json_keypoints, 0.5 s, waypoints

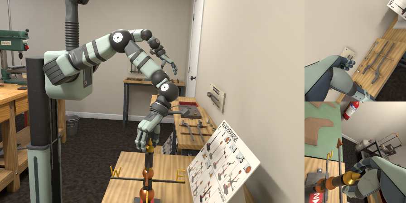R 472 -448 247, 0 2 -100, -69 -72 -1, 39, tips 12 13 104, 20 65 105, 5 64 105, -8 34 52. L 541 334 414, -1 0 -100, -98 17 1, 81, tips 13 10 103, 18 -89 104, 3 -89 105, -11 -90 102. Base. Camera 496 -1206 582, -3 97 -23, 100 4 5
{"right": {"points": [472.1, -449.9, 366.7, 492.2, -426.3, 247.1, 451.4, -469.1, 246.4], "thumb": [12.2, 12.8, 104.4], "index": [19.5, 65.0, 105.4], "middle": [4.7, 64.1, 105.3], "ring": [-8.1, 34.3, 51.6]}, "left": {"points": [541.6, 333.7, 533.5, 491.3, 342.7, 413.9, 590.4, 325.3, 413.2], "thumb": [12.6, 10.3, 103.3], "index": [17.7, -89.0, 104.3], "middle": [3.4, -89.5, 105.3], "ring": [-10.6, -90.1, 102.1]}, "base": [0.0, 0.0, 0.000]}

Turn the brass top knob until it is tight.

{"right": {"points": [471.8, -449.9, 366.7, 462.1, -419.3, 247.4, 477.4, -476.3, 246.1], "thumb": [12.5, 13.7, 104.4], "index": [19.6, 64.5, 105.4], "middle": [5.7, 64.5, 105.4], "ring": [-8.2, 34.0, 55.6]}, "left": {"points": [542.7, 333.2, 533.2, 492.6, 341.6, 413.4, 591.8, 325.0, 413.0]}, "base": [-0.1, 0.2, 0.000]}
